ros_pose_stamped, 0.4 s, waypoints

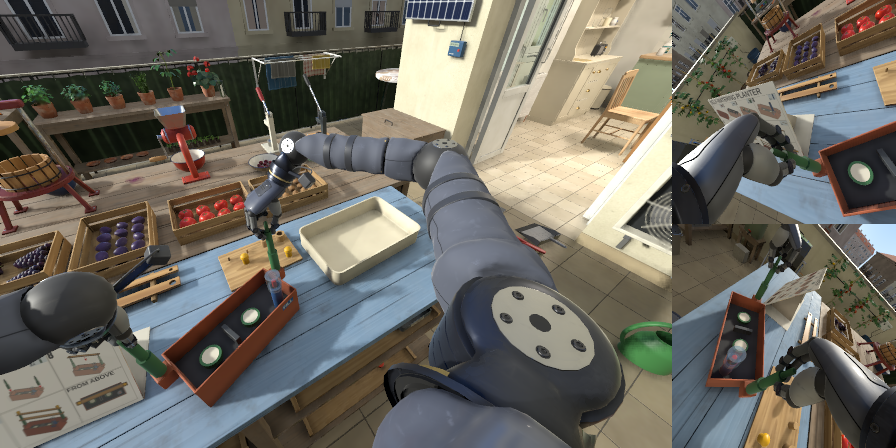R 572 -290 242, -1 0 -100, 29 96 -1, 8, tips 15 37 124, 24 64 125, 6 56 125, -10 40 59, -21 40 53. L 516 44 245, -1 0 -100, -95 -31 1, 10, tips 16 -34 124, 24 -57 125, 6 -59 125, -10 -40 59, -21 -39 53. Base. Head -46 40. Camera 109 -62 682, 53 -55 -65, -72 -69 0
right_pose: {position: {x: 0.5721, y: -0.2904, z: 0.2420}, orientation: {x: -0.146, y: -0.989, z: 0.002, w: 0.003}}
right_gripper: {position: 0.0080}
right_thumb: {thumb_x: 0.0149, thumb_y: 0.0366, thumb_z: 0.1238}
right_index: {index_x: 0.0242, index_y: 0.0637, index_z: 0.1251}
right_middle: {middle_x: 0.0061, middle_y: 0.0555, middle_z: 0.1250}
right_ring: {ring_x: -0.0095, ring_y: 0.0401, ring_z: 0.0592}
right_little: {little_x: -0.0210, little_y: 0.0399, little_z: 0.0534}
left_pose: {position: {x: 0.5161, y: 0.0439, z: 0.2447}, orientation: {x: 0.810, y: -0.587, z: -0.002, w: 0.002}}
left_gripper: {position: 0.0097}
left_thumb: {thumb_x: 0.0161, thumb_y: -0.0337, thumb_z: 0.1239}
left_index: {index_x: 0.0237, index_y: -0.0574, index_z: 0.1252}
left_middle: {middle_x: 0.0057, middle_y: -0.0595, middle_z: 0.1249}
left_ring: {ring_x: -0.0098, ring_y: -0.0400, ring_z: 0.0591}
left_little: {little_x: -0.0212, little_y: -0.0394, little_z: 0.0533}
base: {forward: 0.0000, left: 0.0000, turn_left: 0.000}
head: {pan: -0.803, tilt: 0.706}

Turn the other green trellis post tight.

right_pose: {position: {x: 0.5718, y: -0.2898, z: 0.2420}, orientation: {x: -0.456, y: -0.890, z: 0.000, w: 0.002}}
right_gripper: {position: 0.0000}
right_thumb: {thumb_x: 0.0160, thumb_y: 0.0466, thumb_z: 0.1208}
right_index: {index_x: 0.0231, index_y: 0.0584, index_z: 0.1236}
right_middle: {middle_x: 0.0063, middle_y: 0.0508, middle_z: 0.1223}
right_ring: {ring_x: -0.0096, ring_y: 0.0402, ring_z: 0.0579}
right_little: {little_x: -0.0210, little_y: 0.0409, little_z: 0.0514}
left_pose: {position: {x: 0.5154, y: 0.0455, z: 0.2447}, orientation: {x: 0.591, y: -0.807, z: -0.001, w: 0.001}}
left_gripper: {position: 0.0000}
left_thumb: {thumb_x: 0.0153, thumb_y: -0.0446, thumb_z: 0.1200}
left_index: {index_x: 0.0224, index_y: -0.0519, index_z: 0.1233}
left_middle: {middle_x: 0.0063, middle_y: -0.0549, middle_z: 0.1230}
left_ring: {ring_x: -0.0098, ring_y: -0.0411, ring_z: 0.0567}
left_little: {little_x: -0.0211, little_y: -0.0403, little_z: 0.0519}
head: {pan: -0.794, tilt: 0.707}
